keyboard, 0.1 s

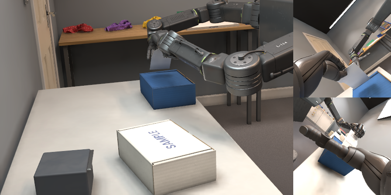R 29 392 1692, 0 94 -35, -1 -35 -94, 81, tips 103 1 27, 22 121 81, 4 129 86, -15 122 82, -32 104 71. L 40 284 1515, -15 67 73, 13 74 -66, 0, tips 13 -34 104, 17 -43 105, 4 -45 104, -11 -42 101, -23 -41 92. Base. Camera 1270, -2 29 96, 100 7 0

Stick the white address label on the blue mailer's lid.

-
